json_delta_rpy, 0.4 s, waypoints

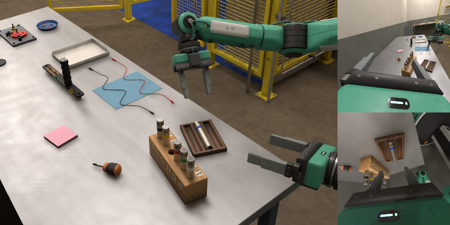R 702 -158 140, -26 58 -77, -91 -41 -1, 60. L 523 269 309, 92 -39 -7, -39 -86 -32, 110. Camera 595 925 874, 14 -79 -60, -99 -16 -2

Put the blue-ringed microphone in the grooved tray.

{"right": {"position": {"x": 2.4, "y": -3.6, "z": 10.7}, "rotation": {"roll": 0.0, "pitch": 0.1, "yaw": 0.0}}, "left": {"position": {"x": 0.2, "y": 0.1, "z": 0.2}}}
